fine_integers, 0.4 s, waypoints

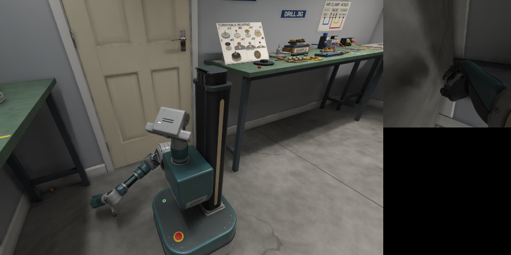R 492 -417 88, 0 -75 -67, 100 0 0, 21, tips 15 29 125, 24 64 125, 6 64 125, -10 40 66, -21 39 59. Base. Camera 252 571 1100, -36 -79 -50, -90 43 -2
49239,-41717,8798,17202,17218,-7673,2081,1490,2858,12473,2363,6437,12543,622,6441,12513,-990,3999,6576,-2131,3929,5948,0,0,0

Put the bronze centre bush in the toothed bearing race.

49247,-41725,8731,17210,17230,-7682,2055,1486,2843,12475,2363,6454,12547,625,6455,12519,-1002,3977,6592,-2068,3938,5936,6838,-4718,39
